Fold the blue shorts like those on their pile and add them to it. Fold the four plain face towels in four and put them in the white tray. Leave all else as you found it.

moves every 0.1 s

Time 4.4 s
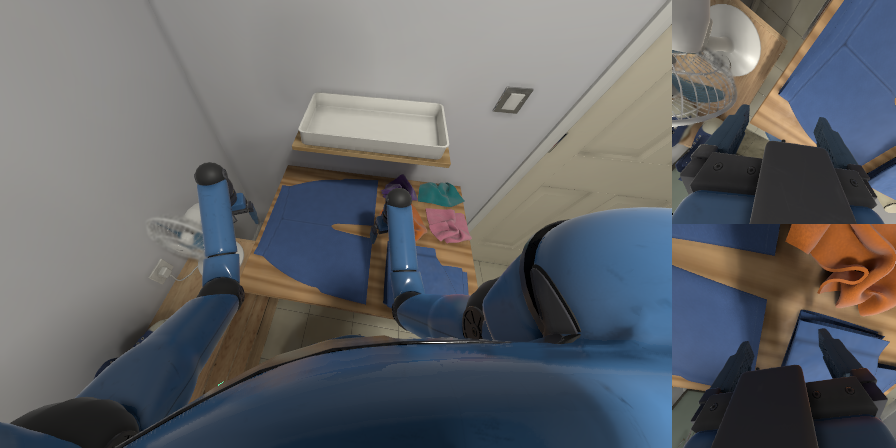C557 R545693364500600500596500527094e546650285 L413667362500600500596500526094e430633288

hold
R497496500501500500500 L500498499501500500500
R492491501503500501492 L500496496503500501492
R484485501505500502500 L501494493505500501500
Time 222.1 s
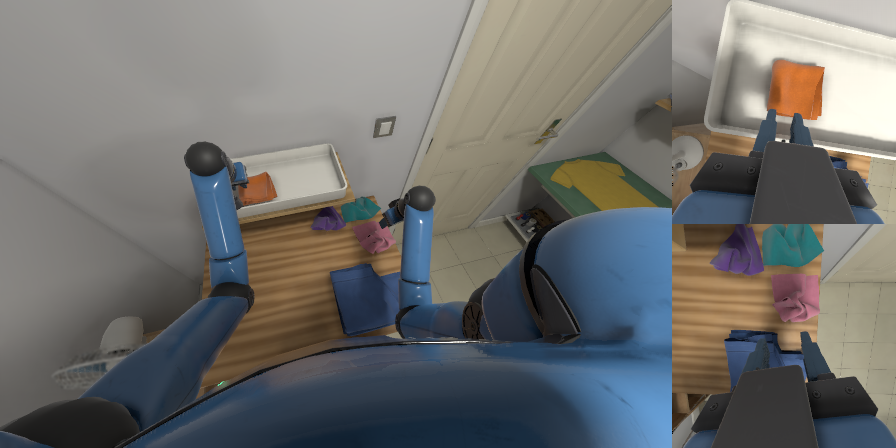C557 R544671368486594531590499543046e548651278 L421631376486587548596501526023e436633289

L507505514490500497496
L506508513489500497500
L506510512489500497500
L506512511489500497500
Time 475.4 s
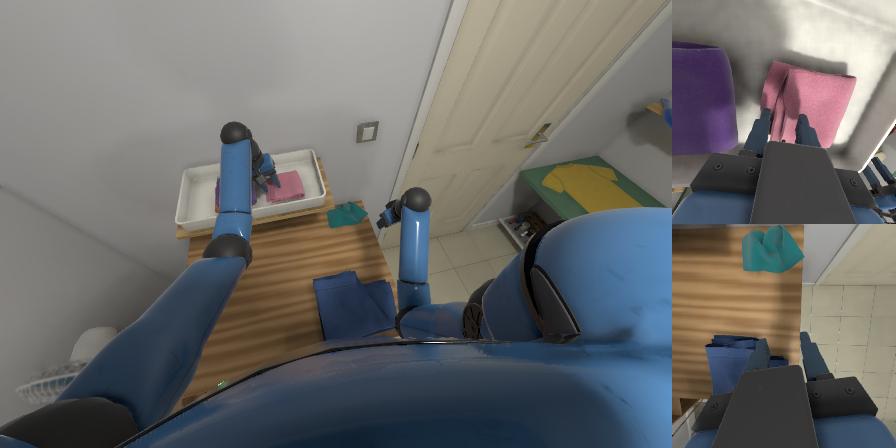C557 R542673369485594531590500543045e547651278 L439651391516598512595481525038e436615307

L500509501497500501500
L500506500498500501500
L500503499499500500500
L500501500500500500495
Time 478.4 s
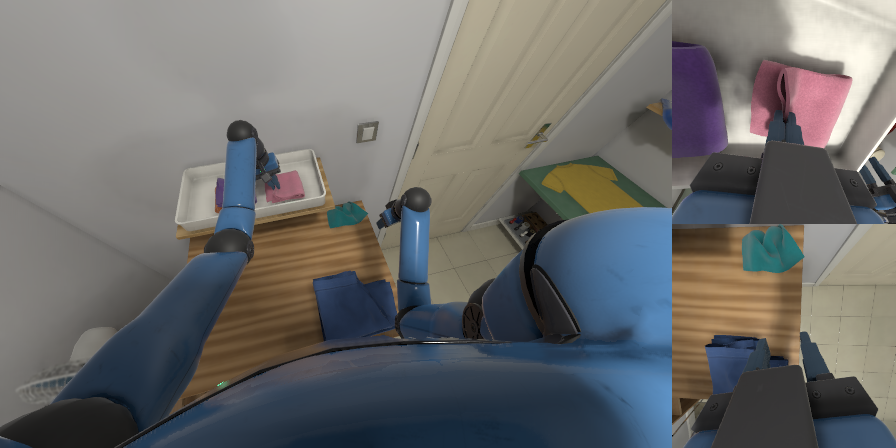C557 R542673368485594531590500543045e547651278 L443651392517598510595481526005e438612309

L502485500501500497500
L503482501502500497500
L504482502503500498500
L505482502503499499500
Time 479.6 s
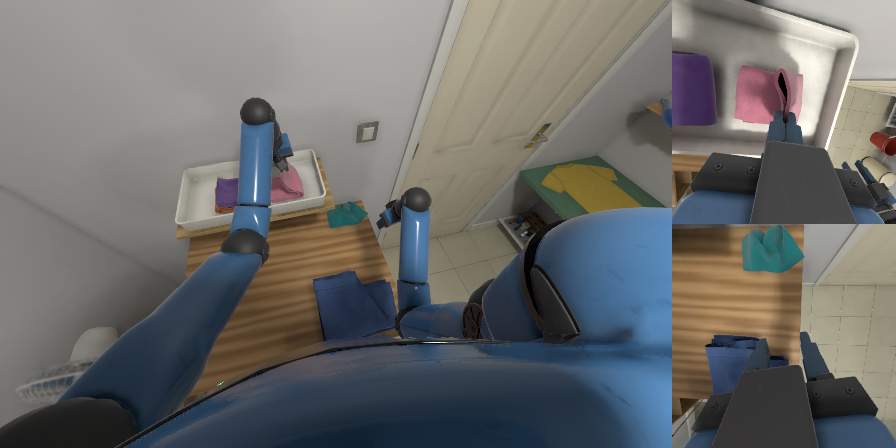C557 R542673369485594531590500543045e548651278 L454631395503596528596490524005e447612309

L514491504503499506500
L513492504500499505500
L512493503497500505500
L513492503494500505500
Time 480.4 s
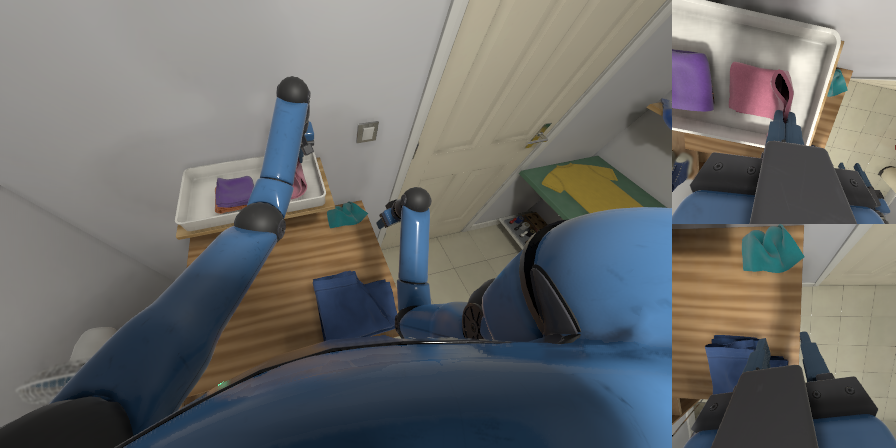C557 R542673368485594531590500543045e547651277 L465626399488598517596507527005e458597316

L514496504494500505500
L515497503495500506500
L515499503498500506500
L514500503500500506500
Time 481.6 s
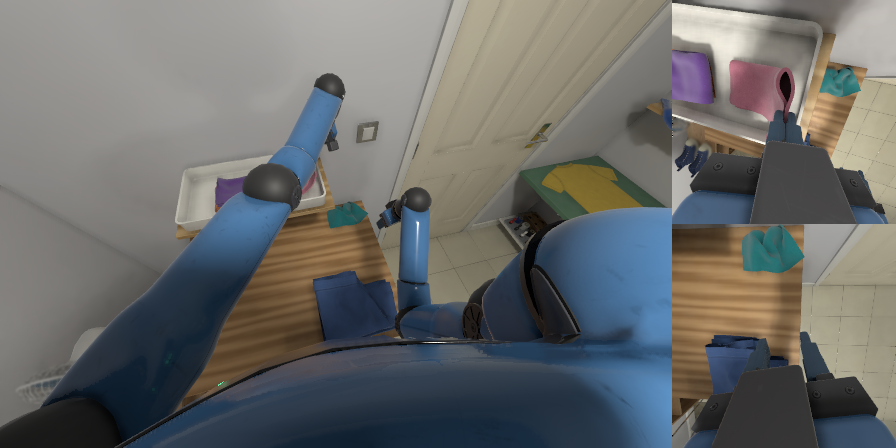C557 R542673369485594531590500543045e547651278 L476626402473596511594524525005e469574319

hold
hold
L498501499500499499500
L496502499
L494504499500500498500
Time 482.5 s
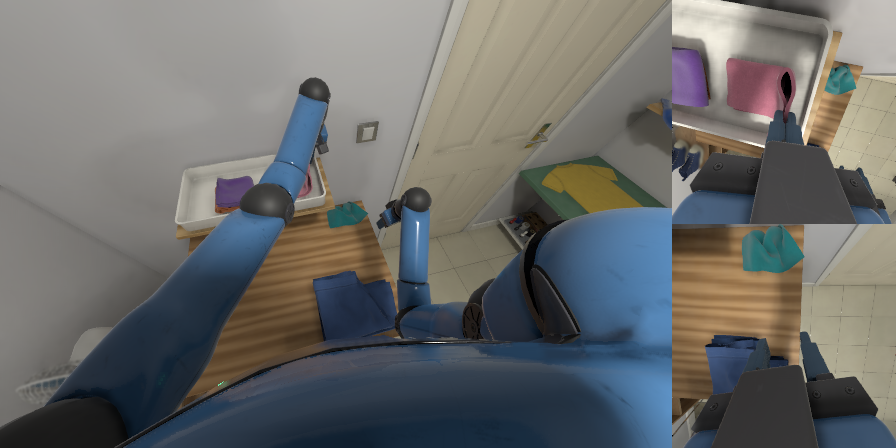C557 R542673368485594531590500543045e547651278 L471629401482598511595515526005e464586318

L488504496501500493500
L488504496502500493500
L488503496503500492500
L488502497503500492500
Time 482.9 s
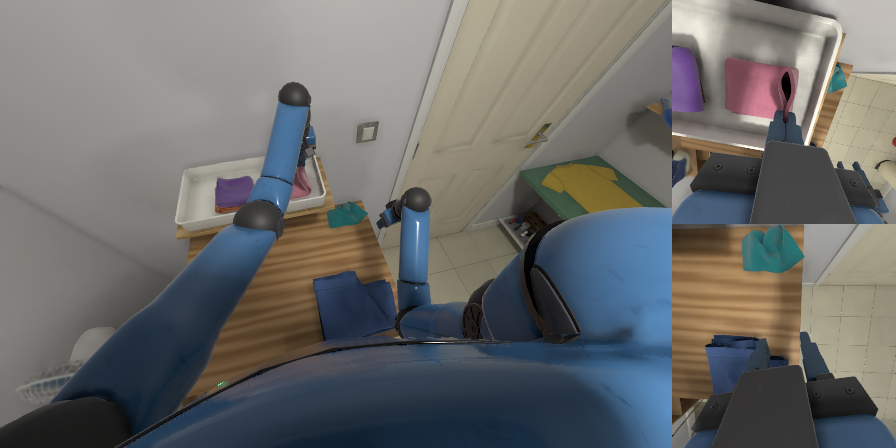C557 R542673368485594531590500543045e547651278 L466631399493599515596503526005e458596316

L489501497503500493500
L489500497504501493500
L489501497504501492500
L490501497504500492500
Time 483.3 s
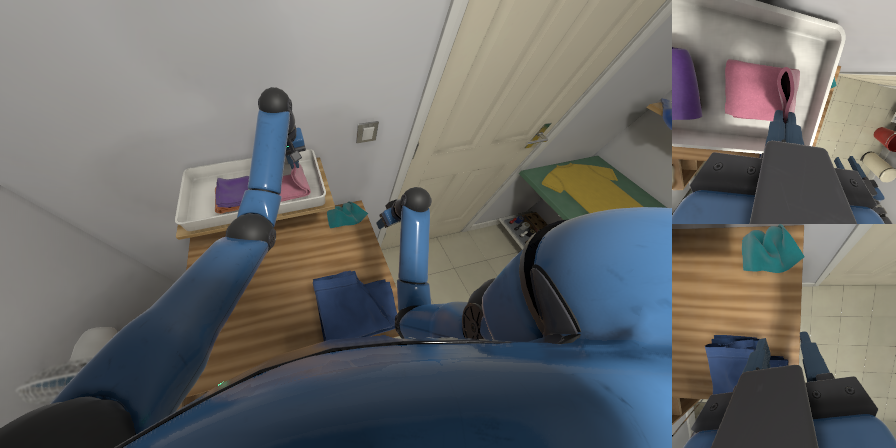C557 R542673369485594531590500543045e547651278 L461631398504598520596491525005e452604313

L490501497504500492500
L490501497503501492500
L489501497503501492500
L490502497501500492500
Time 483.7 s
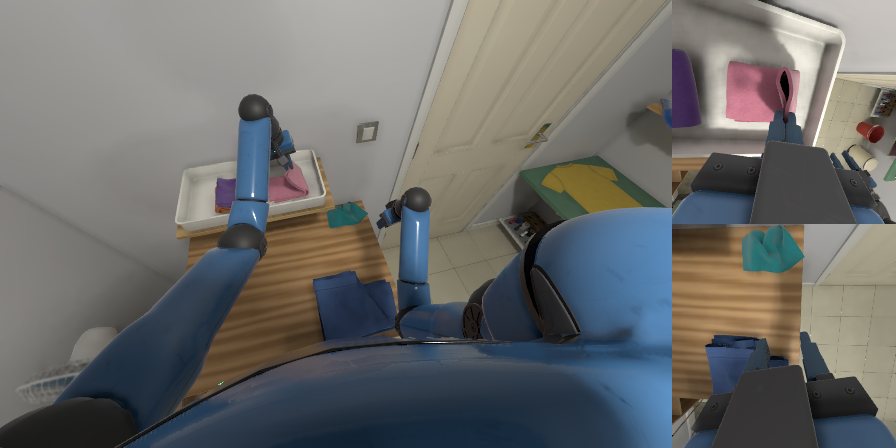C557 R542673369485594531590500543045e547651278 L456632397516596525595478524005e446610310

L490504497499500492500
L491504497499501492500
L491505497499501491500
L490506498498501491500
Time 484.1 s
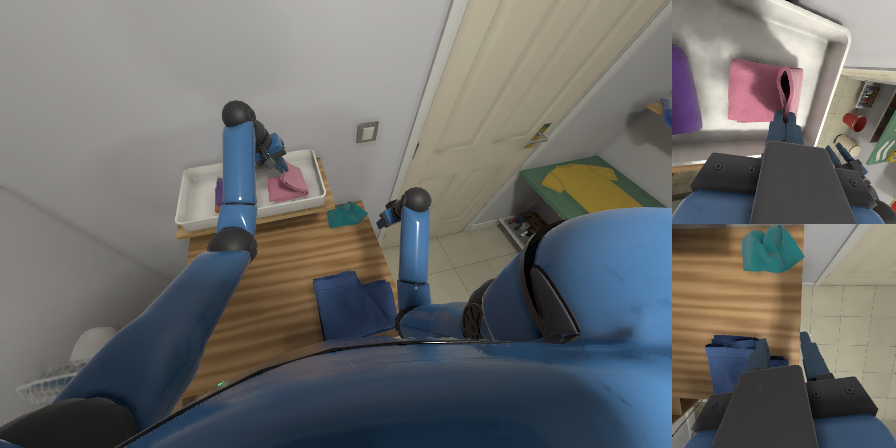C557 R542673368485594531590500543045e547651278 L452634395528593523591467523005e440612309

L490507497498501492500
L490507497499501492500
L490508497499501491500
L491509497499500491500
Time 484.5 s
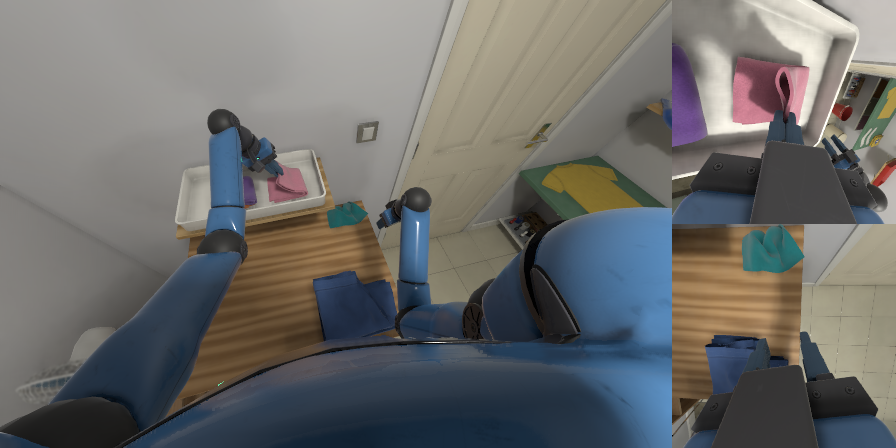C557 R542673369485594531590500543045e547651278 L448637394540589521587456523005e434613308

L490510497499500492500
L490511496499501492500
L489512496500501493500
L490512497501500494500
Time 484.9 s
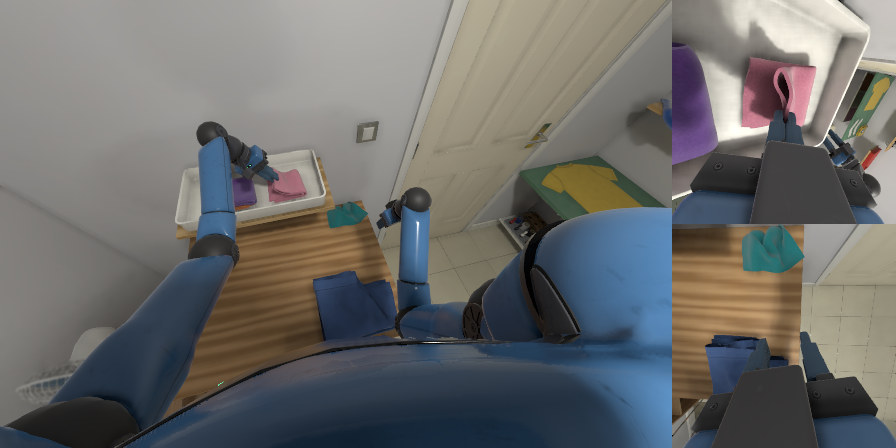C557 R542673368485594531590500543045e548651278 L443643393550585520582447522005e429614306

L492512497501500494500
L493511497501500495500
L494509498501500496500
L495508498501500497500
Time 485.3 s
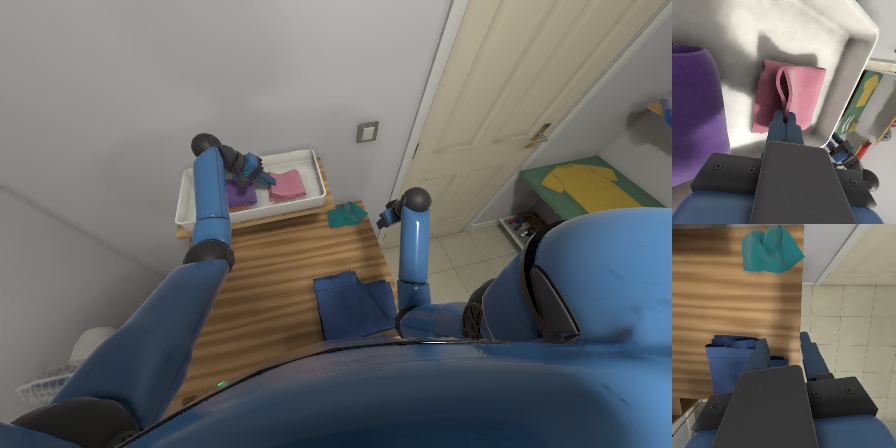C557 R542673369485594531590500543045e548651278 L440647392555581521578441522005e426617304

L496506499
L498503500500500499500
L500500500
hold
hold
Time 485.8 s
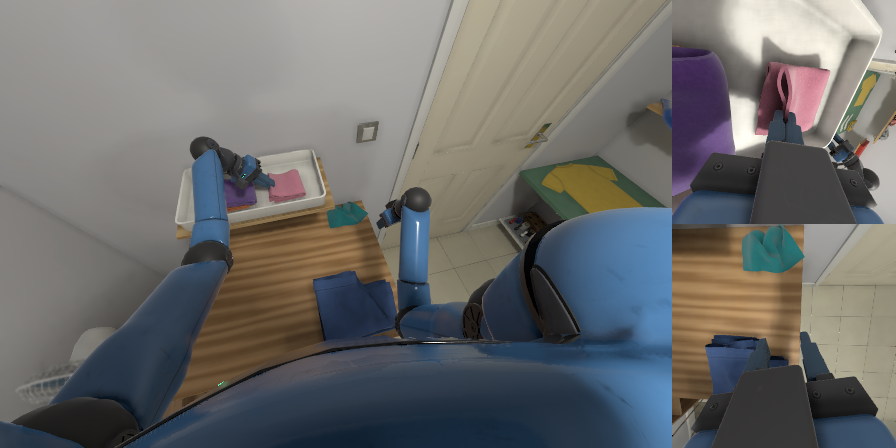C557 R542673369485594531590500543045e547651278 L440648392556580521577440521005e425617303

hold
hold
L499501499
L498502499
L498502499
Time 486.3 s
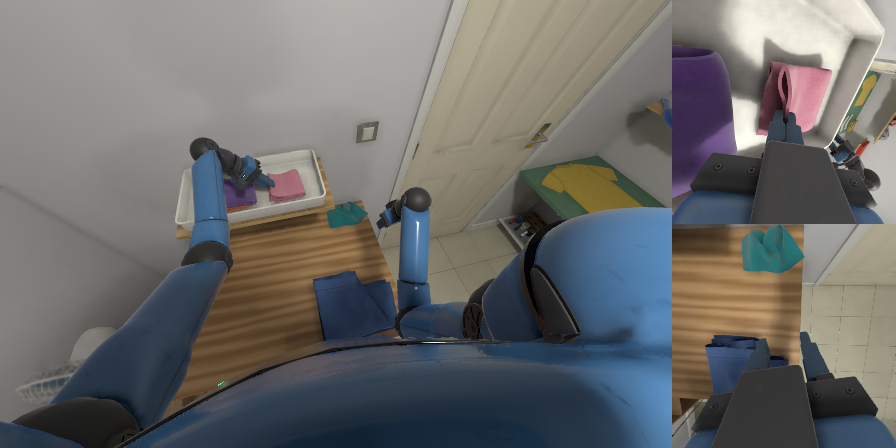C557 R542673369485594531590500543045e547651278 L439649391556580521577440521005e425617303

L499502499500500500510
L500501500500500500506
L500499500500500500513
L500497500
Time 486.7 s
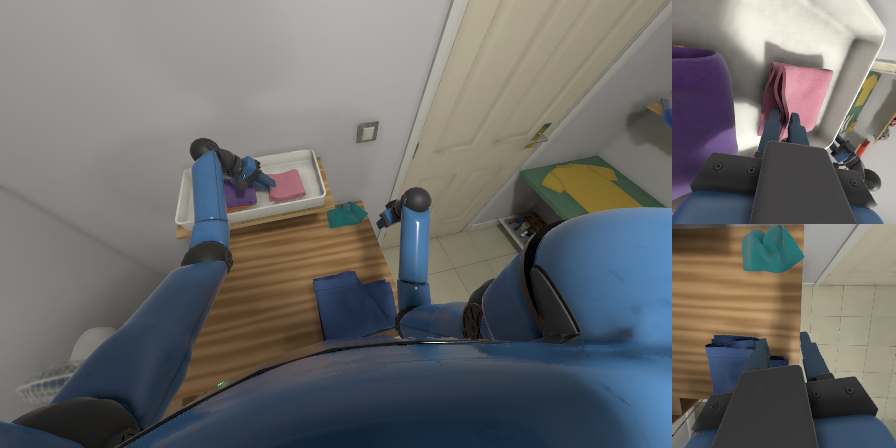C557 R542673369485594531590500543045e548651278 L439649391556580521577440521015e425617303

hold
hold
L500499499
L499497499
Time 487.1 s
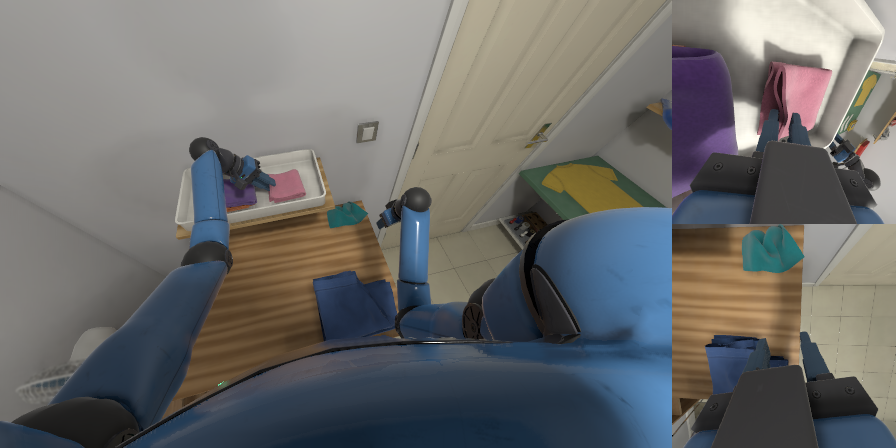C557 R542673369485594531590500543045e548651278 L439649391556580521577440521018e425617303

L498494499
L497491499
L496489498500500500503
L493487497
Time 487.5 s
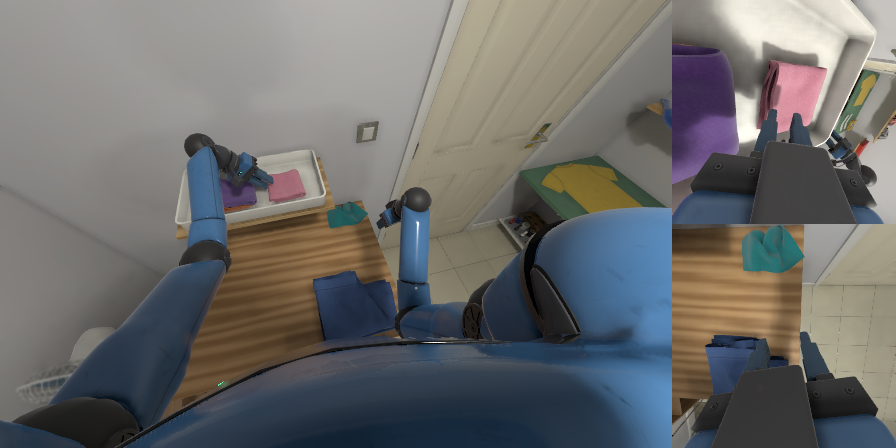C557 R542673369485594531590500543045e547651278 L437645391556580521577440522021e424617303

L491486497500500500503
L489485496502500500500
L488484496504500500503
L485484495505500501500
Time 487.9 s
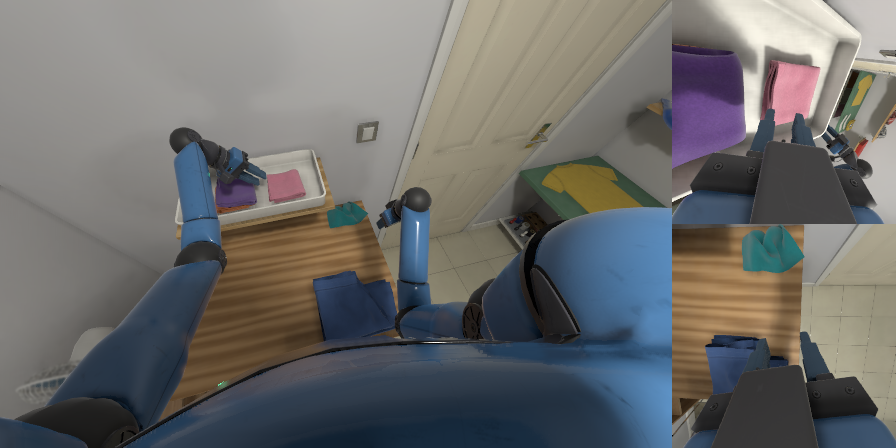C557 R542673368485594531590500543045e548651278 L432638389556579524577440519027e422617303

L483485495505500501504
L481486494506500501500
L480487494506500501503
L479490494506500500500
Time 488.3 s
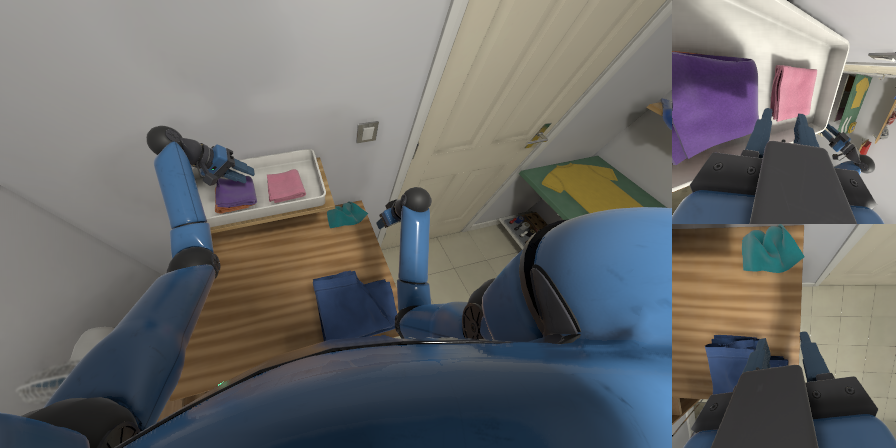C557 R542673369485594531590500543045e547651278 L424632387555578532578439514034e418618300

L478493495505500500500
L477496495503500499500
L477498494502500498500
L476500494501501497500
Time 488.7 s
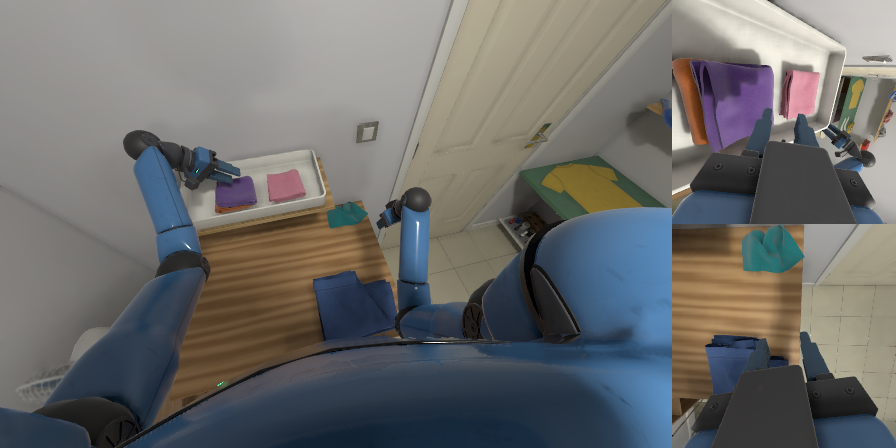C557 R542673369485594531590500543045e547651278 L413631384556575535577437511034e413619298

L475500494501501496504
L473500494501500496500
L473502493501500496505
L472503493501501497500
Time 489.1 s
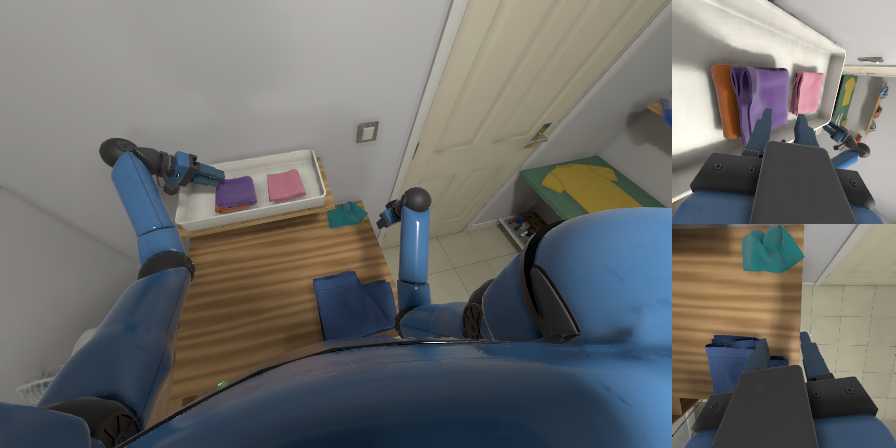C557 R542673369485594531590500543045e548651278 L402632381561571536573432509037e406616296

L473504494501501497500
L476503495501500497500
L480504496501500498500
L485503497
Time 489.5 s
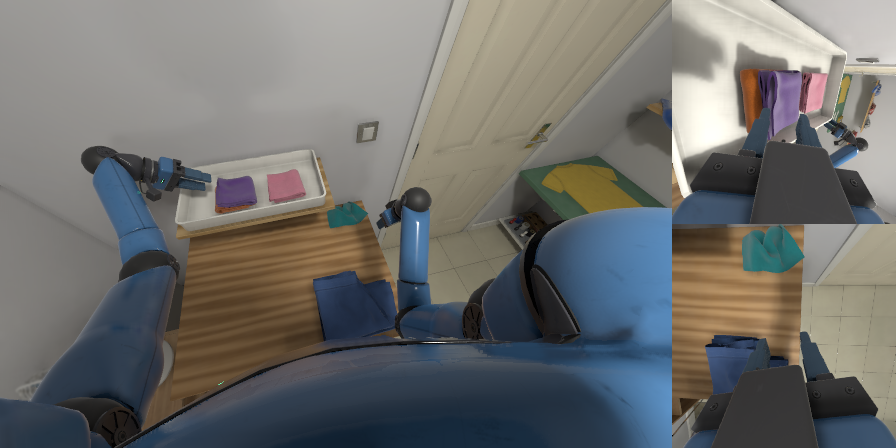C557 R542673369485594531590500543045e548651278 L392633379564568536571429507039e400613295

L489502498500500499500
L495501499
hold
hold
hold
